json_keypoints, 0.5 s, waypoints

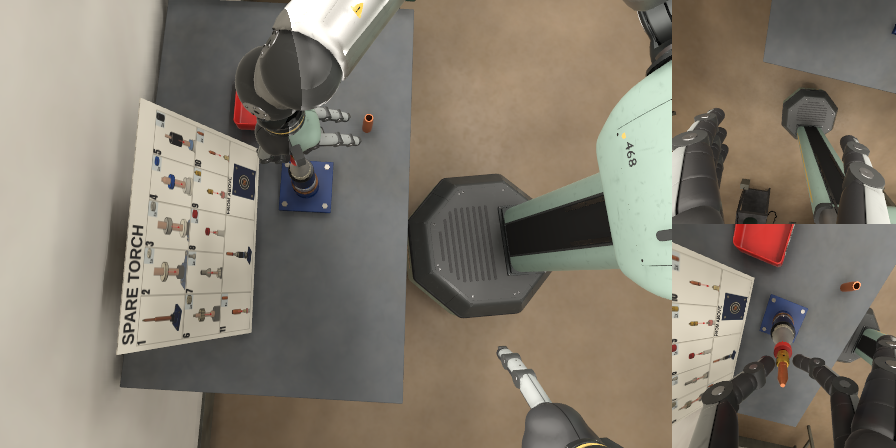R 607 -137 253, -1 0 -100, -96 -29 1, 20, tips 0 -20 145, 23 99 132, 0 18 147, -23 100 131. L 339 277 345, 0 0 -100, 0 -100 0, 126, tips 0 76 145, 23 -74 147, 0 -74 147, -23 -74 147. Base. Camera 556 78 880, -1 -14 -99, -100 9 0
{"right": {"points": [607.8, -136.4, 372.9, 626.2, -131.1, 252.7, 587.9, -142.8, 253.0], "thumb": [0.0, -20.0, 145.3], "index": [23.0, 99.5, 132.0], "middle": [0.0, 17.8, 147.0], "ring": [-23.0, 100.3, 131.0]}, "left": {"points": [338.9, 276.8, 464.6, 338.7, 203.7, 344.7, 338.6, 349.8, 344.6], "thumb": [0.0, 75.7, 144.9], "index": [23.0, -74.1, 146.5], "middle": [0.0, -74.1, 146.5], "ring": [-23.0, -74.1, 146.5]}, "base": [0.0, 0.0, 0.000]}

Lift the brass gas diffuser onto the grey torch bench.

{"right": {"points": [608.2, -135.3, 372.3, 621.8, -150.3, 252.3, 593.5, -121.3, 252.3], "thumb": [0.0, -19.9, 145.3], "index": [23.0, 102.3, 129.6], "middle": [0.0, 17.9, 147.0], "ring": [-23.0, 102.1, 129.5]}, "left": {"points": [339.1, 276.6, 464.7, 339.0, 203.6, 344.7, 338.9, 349.7, 344.8]}, "base": [0.1, 0.1, 0.000]}
